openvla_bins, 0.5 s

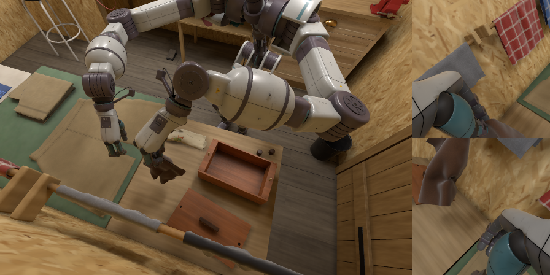R -345 28 805, -2 48 88, 3 88 -48, 40, tips 21 28 153, 30 88 155, 5 88 155. L -149 54 576, -12 59 80, 60 -60 53, 0, tips 20 -48 154, 30 -64 155, 5 -61 154. Camera 1690, 2 -48 -88

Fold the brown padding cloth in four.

128 128 128 128 128 128 86 128 128 128 128 128 128 128 128 128 128 128 128 128 128 128 0 128 128 128 128 128 128 128 128 128
